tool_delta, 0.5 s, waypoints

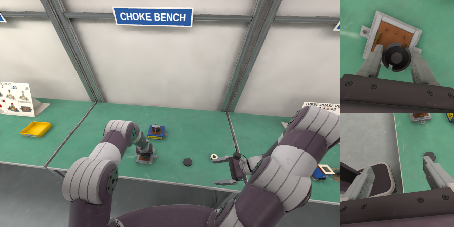R 224 662 285, -78 62 12, 11 -5 99, 94. L -160 822 480, -3 96 29, 100 0 9, 55. Base. Camera 889, 0 69 72, 100 0 0

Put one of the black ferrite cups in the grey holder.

R500501501500500500500 L514482510506501482492 B501500500
